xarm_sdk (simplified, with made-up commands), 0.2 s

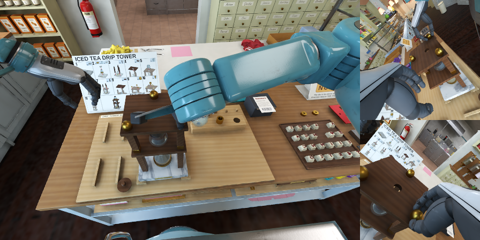R 387 -35 1105, 2 0 -100, 100 -7 2, 19, tips 15 30 124, 24 64 125, 6 64 125. L 466 231 1123, 0 0 -100, -26 97 0, 36, tips 16 -21 124, 24 -72 125, 6 -72 125. Base. Camera 118 -8 1440, 63 -6 -78, -10 -100 0
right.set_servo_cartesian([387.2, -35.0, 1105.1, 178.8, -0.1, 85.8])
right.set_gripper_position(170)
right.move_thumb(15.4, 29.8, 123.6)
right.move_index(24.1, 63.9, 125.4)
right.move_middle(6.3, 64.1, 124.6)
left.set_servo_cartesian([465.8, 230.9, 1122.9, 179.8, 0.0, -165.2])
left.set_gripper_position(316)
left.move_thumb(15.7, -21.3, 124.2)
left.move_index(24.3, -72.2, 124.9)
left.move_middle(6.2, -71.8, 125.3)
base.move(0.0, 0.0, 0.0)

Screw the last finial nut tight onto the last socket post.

right.set_servo_cartesian([386.9, -35.0, 1105.8, 178.8, 0.1, 85.8])
right.set_gripper_position(36)
right.move_thumb(16.4, 32.8, 122.6)
right.move_index(23.1, 61.9, 124.4)
right.move_middle(6.3, 62.1, 123.6)
left.set_servo_cartesian([465.6, 231.2, 1122.6, 179.8, 0.0, -165.2])
left.set_gripper_position(315)
left.move_thumb(16.4, -20.8, 124.2)
left.move_middle(6.0, -71.7, 125.5)
